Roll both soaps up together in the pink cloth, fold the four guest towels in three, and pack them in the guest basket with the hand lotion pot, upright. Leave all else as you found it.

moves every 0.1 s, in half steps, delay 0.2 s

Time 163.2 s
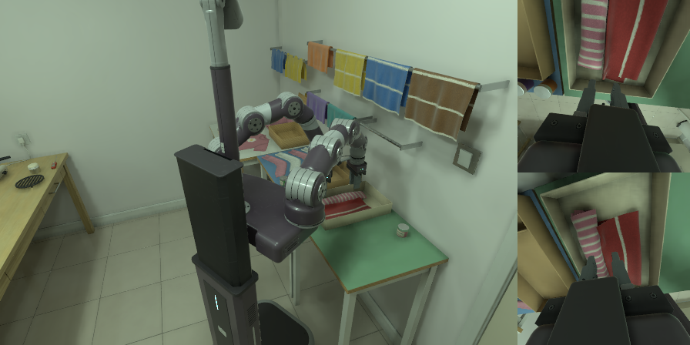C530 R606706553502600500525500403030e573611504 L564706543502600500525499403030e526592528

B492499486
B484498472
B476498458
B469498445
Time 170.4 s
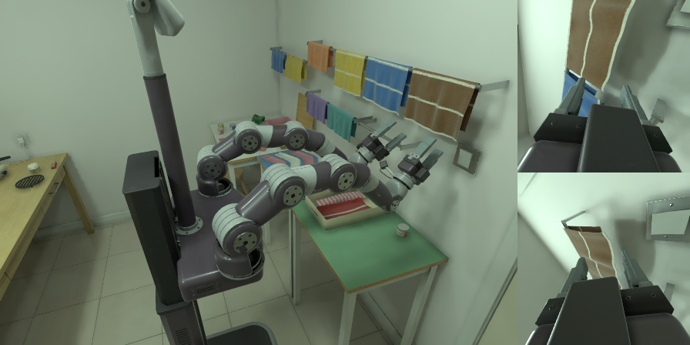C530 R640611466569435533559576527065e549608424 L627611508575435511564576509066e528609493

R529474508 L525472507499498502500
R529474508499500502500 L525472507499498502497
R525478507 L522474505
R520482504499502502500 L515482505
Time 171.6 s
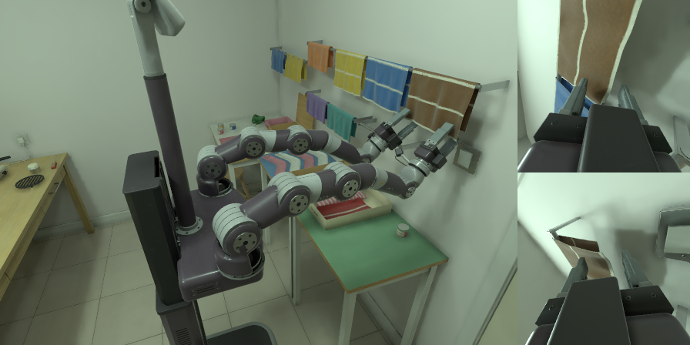C530 R652603469570436532558577526065e552614425 L637603511576436512563577510058e530613494

hold
R496498500500500500495
hold
R496498498500500500495 L496496500500500500495
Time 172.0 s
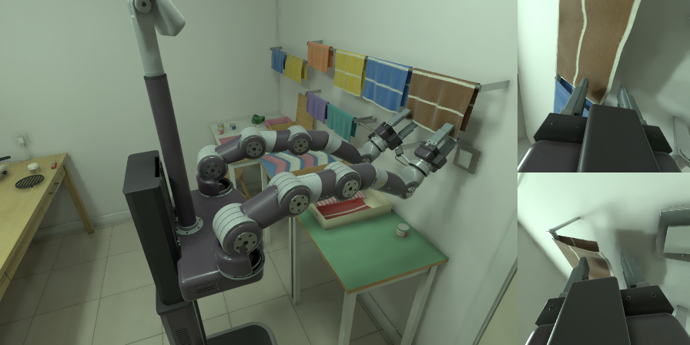C530 R652603470570436532558577526055e552614425 L637603511576436512563577510055e530613494

hold
R496496498500500500497 L496498498500500500496
hold
hold
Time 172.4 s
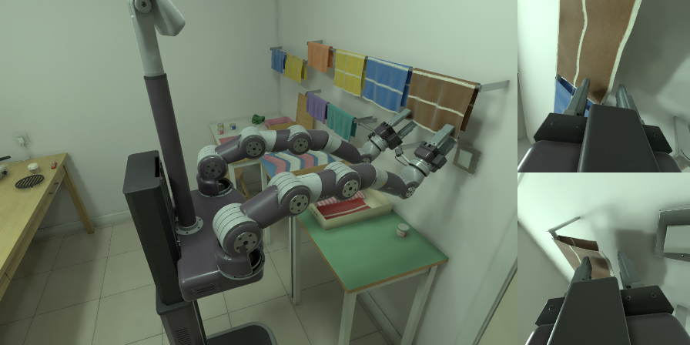C530 R652603470570436532558577526047e552614425 L637602511576436512563577510046e530613494

R496498498500500500495 L497496501500500500495
hold
R496496498501500498495 L496496498500500500495
L496498498
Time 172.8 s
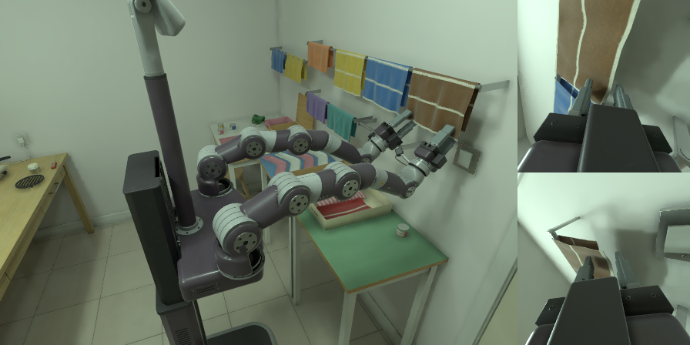C530 R652603470570436532558577526042e552614425 L638603511576436512563577510041e530613494

R496498498500500500495 L496498498500500500495
hold
R496498498500500500495 L496496498500500500495
hold
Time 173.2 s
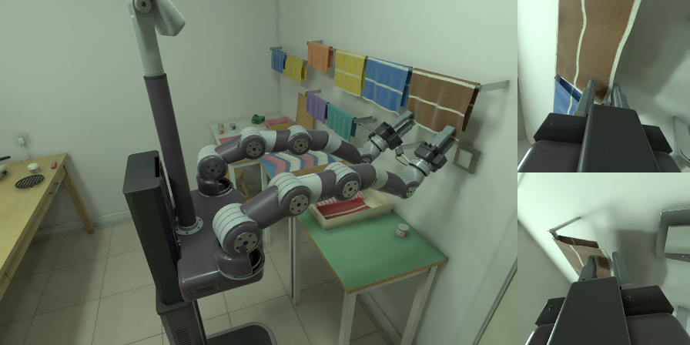C530 R652603470570436532559577526032e552614425 L638603511576436512563577510031e530613494

R496498498500500500495 L496498500500500500495
L496498500
R496496500500500500495 L496496498500500500495
L496496498
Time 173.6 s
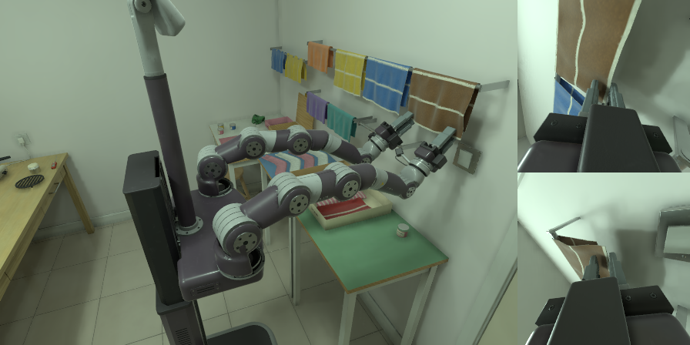C530 R652603470570436532558577526022e552614425 L638602511576436512563577510021e530613494

R496498498500500500495 L496498498501500498495
R496498498
R496498498500500500497 L497498501500500500497
L496496500
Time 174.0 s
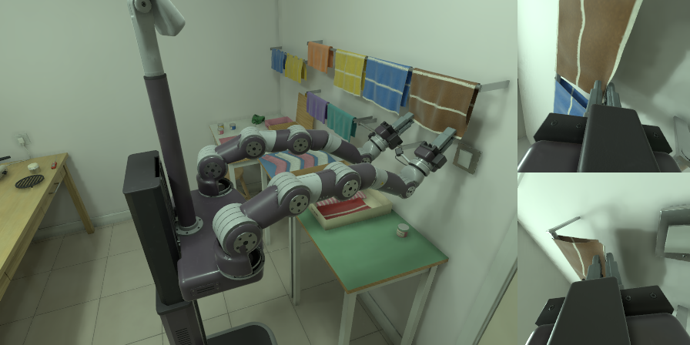C530 R652603470570436532558577526012e552614425 L638603511576436512563577510011e530613494

R496498498500500500497 L496496498500500500497
L496496498
R496498498500500500497
hold
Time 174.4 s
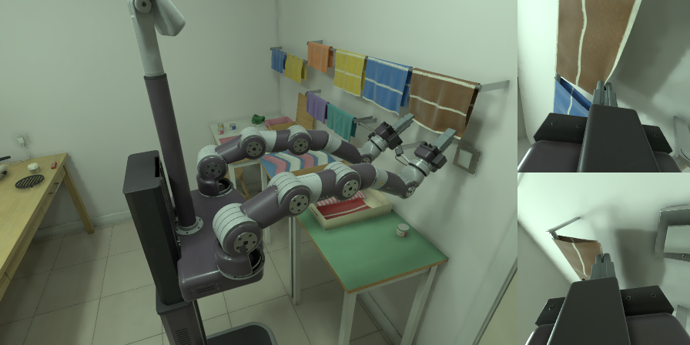C530 R652603470570436532558577526002e552614425 L638602511576436512563577510002e530613494

hold
R496496498501500498505
hold
R496498498500500500500
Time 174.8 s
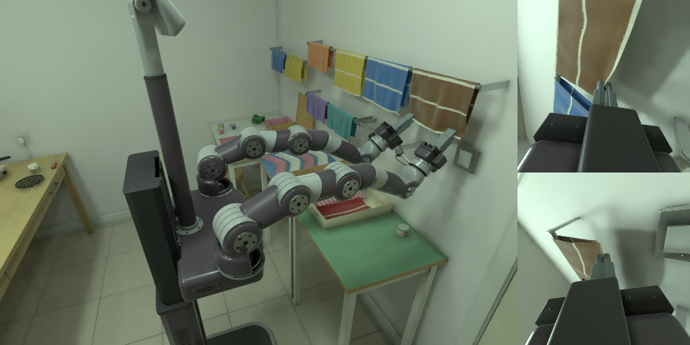C530 R652603470570436531559577526002e552614425 L638602511576436512563577510002e530613494

hold
hold
hold
hold
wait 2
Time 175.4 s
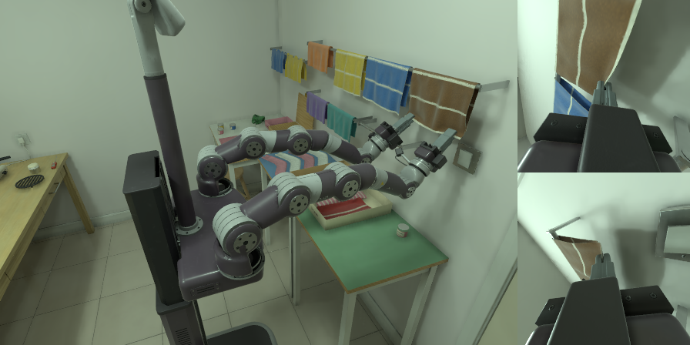C530 R652603470570436532558577526002e552614425 L638602511576436512563577510002e530613494

L495498498
hold
R495496498
hold
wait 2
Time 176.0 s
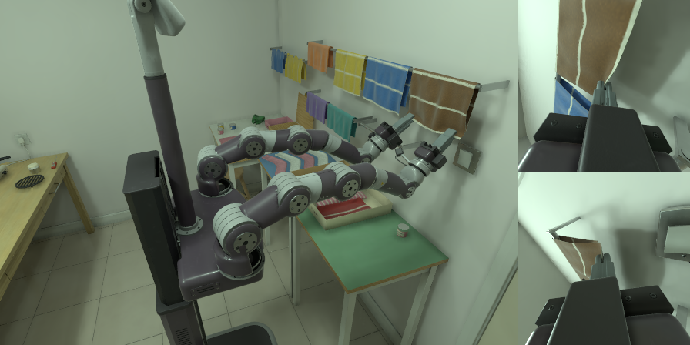C530 R652603469570436532558577526002e552614425 L637602511576436512563577510002e530613494

R483500499499498502500 L485500500501500503500
R467502496498498505500 L470502498499500506500
R449502493495498511500 L452502494497500512500
R438504488493498516500 L441506489497500516500
R433506484491498520500 L437508485497502521500
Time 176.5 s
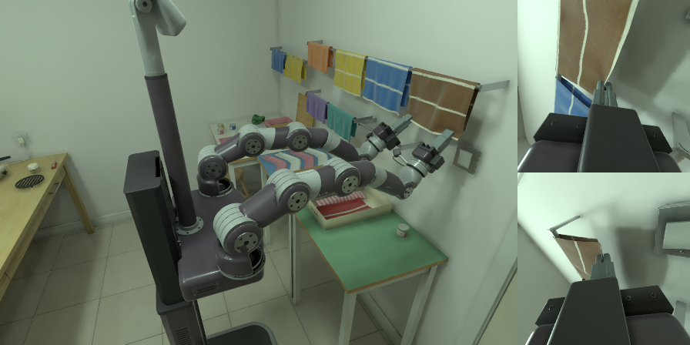C530 R649604469571438533557578526002e550609425 L635603511578438512561578510002e528608494

R436510483490498522500 L437512483498502523500
R438512482489498521500 L438512482498502525500
R436514481488498523500 L436514481497502527500
R436514481487498525500 L436514481497502527500
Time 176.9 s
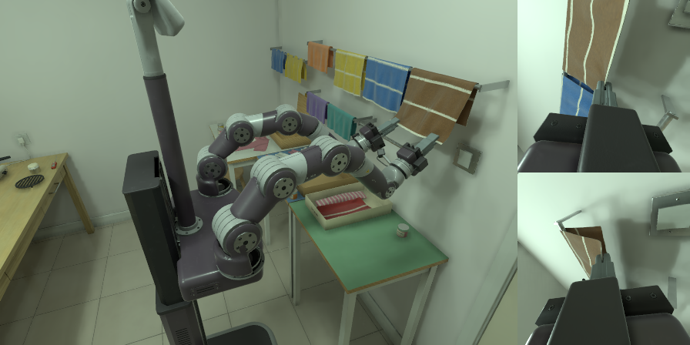C530 R635606466578450537545587522002e541590422 L622606508586450512549587507002e520591493

R436514481486498527500 L436514481496502529500
R436514481486498527500 L436514481495502531500
R438514482488498527500 L438514482495502531500
R440516482487498529500 L438514482496502529500
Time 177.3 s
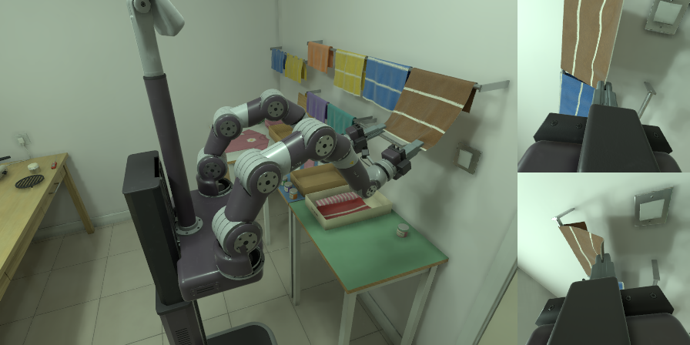C530 R620610462586471543526596513002e527573416 L608610504595471512528596504002e505573490

R440518482485498528500 L440516482497502531500
R441518481485496528500 L440518482497502531500
R441518481485496528500 L438516482497502531500
R441520481485498528500 L438516482497502531500
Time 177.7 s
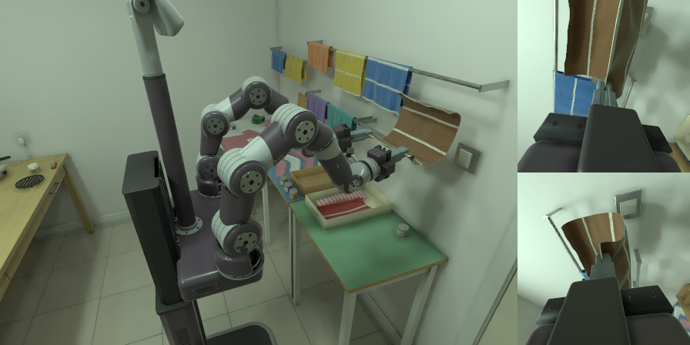C530 R609613458589490545509600505002e518565412 L596613500599490512509600501002e495565488

R442518483483498528500 L440518482495502531500
R442518483483498528500 L442520483495502531500
R442520483485496528500 L444520484497504531500
R443522481485496528500 L444520482497504531500
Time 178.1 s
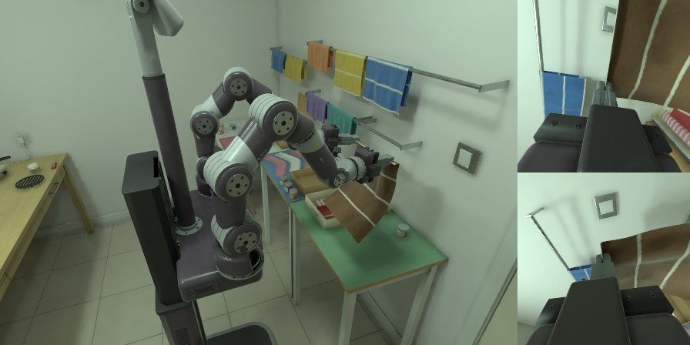C530 R596617454587515547487599493002e503556404 L582617496598515510485599498002e479556485

R444524482483498528500 L443522481497504531500
R443528481483498528500 L440526482499504532500
R440532482483496528500 L440532482499504532500
R440538482486496527500 L440540482497502531500
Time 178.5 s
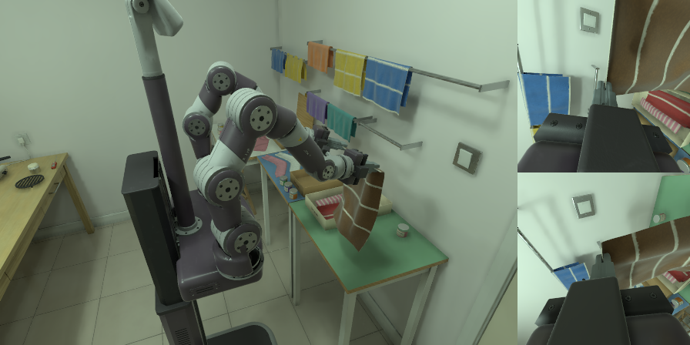C530 R585621451582534546470594483002e495553400 L572622493594534507466594497002e470553484

R443546481486496527500 L442546483498502530500
R446552483485496524500 L446550483499504528500
R452556485486496522500 L450554485499504526500
R459554489490496518500 L457552488499504522500
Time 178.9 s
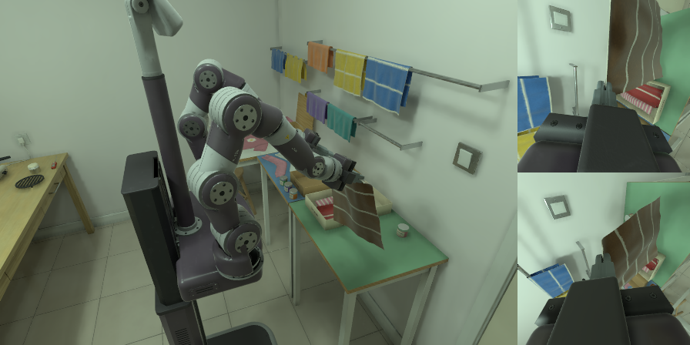C530 R572631446571555543452583472002e487551396 L559631489583555505445583497002e461551483

R467548490492498514500e504504502 L466548492499504517500e526488501
R477538492493498510500 L476536494500502511500
R485526494495498507500 L485526495499500506500
R491514496 L493514497
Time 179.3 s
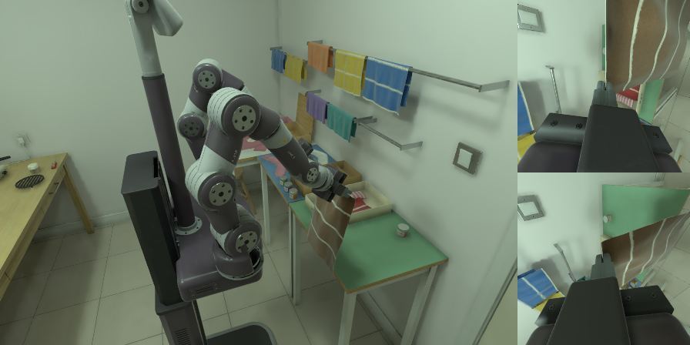C530 R564641444564565540445576465002e488551396 L551641487575566502434575498002e463550483

hold
hold
hold
hold
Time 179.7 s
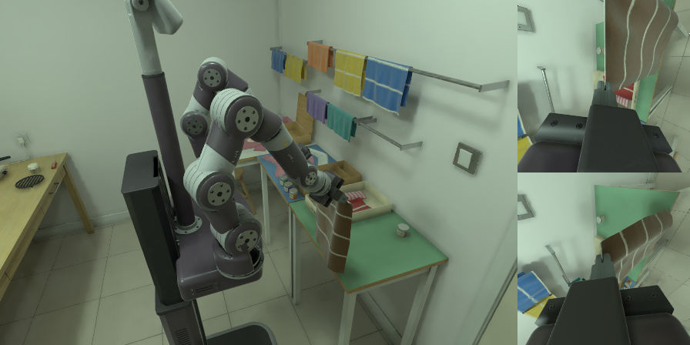C530 R562644444562568540443573463002e489552397 L549644486574568502432574498002e466550483

hold
R502498501 L499500502
R502500501 L501500503
R502500501 L502500501
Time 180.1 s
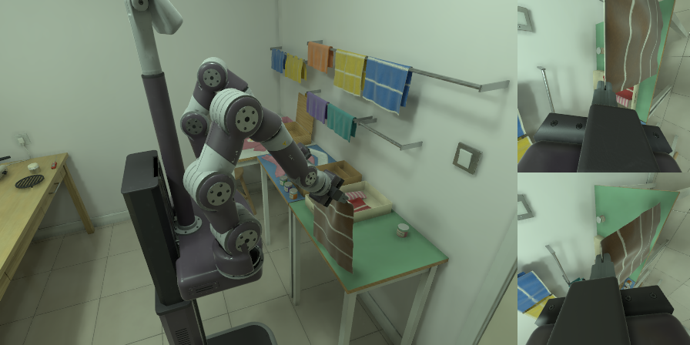C530 R562644444562568540443573463002e489552397 L549644486573568502432574498002e466550483

hold
hold
hold
hold
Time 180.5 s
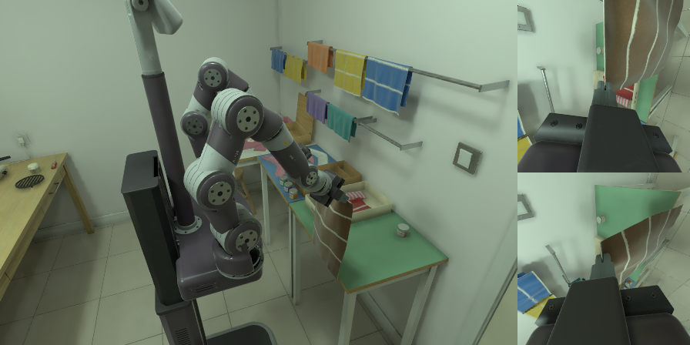C530 R563644444562568540443573463002e489552397 L550644486573568502432573498002e466550483

hold
hold
hold
hold
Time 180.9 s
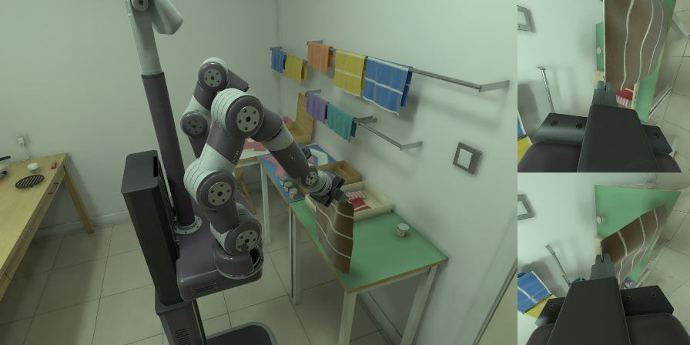C530 R563644444562568540443573463002e489552397 L550644486573568502432574498002e466550483

hold
hold
hold
hold
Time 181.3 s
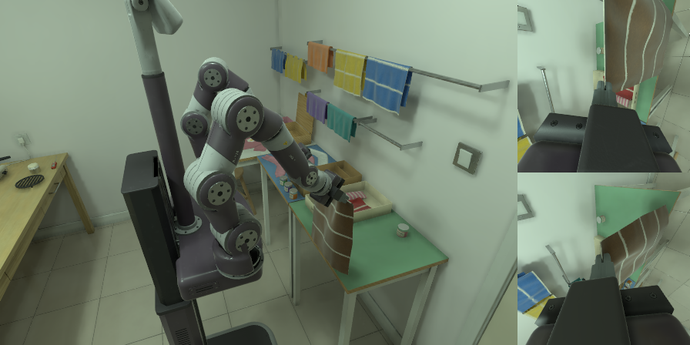C530 R563644444562568540443573463002e489552397 L550644486573568502432574498002e466550483

hold
hold
hold
hold
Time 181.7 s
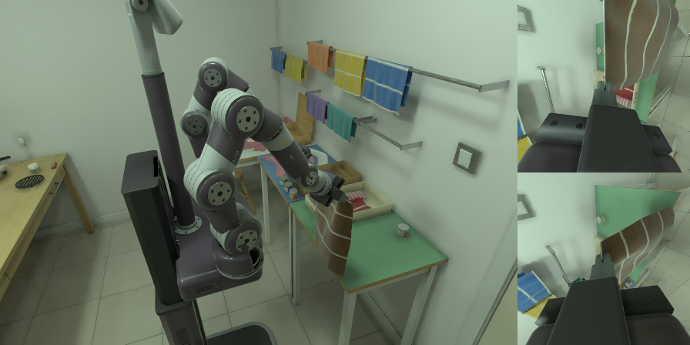C530 R563644444562568540443573463002e489552397 L550644486573568502432574498002e466550483

hold
hold
hold
hold
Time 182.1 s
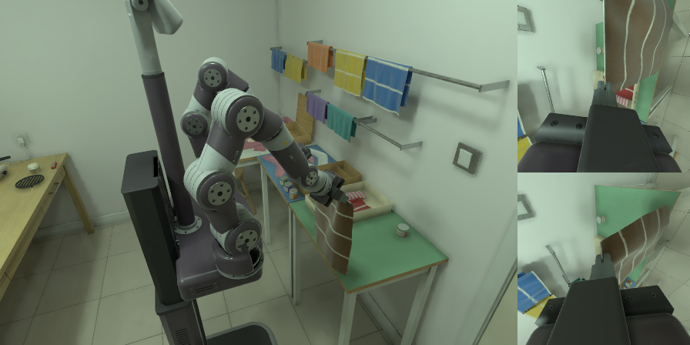C530 R563644444562568540443573463002e489552397 L550644486573568502432574498002e466550483

hold
hold
hold
hold
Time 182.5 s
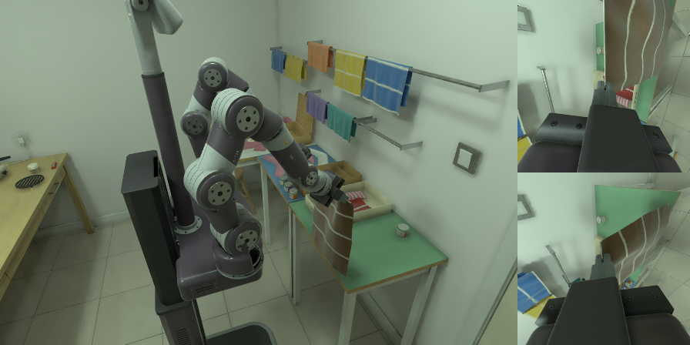C530 R563644444562568540443573463002e489552397 L550644486573568502432574498002e466550483

hold
hold
hold
hold
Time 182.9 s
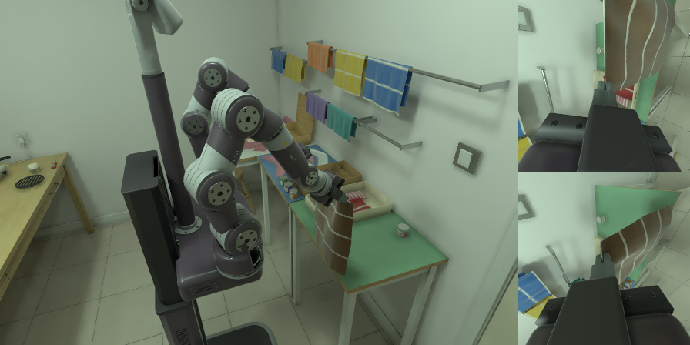C530 R563644444562568540443573463002e489552397 L550644486573568502432574498002e466550483

hold
hold
hold
hold
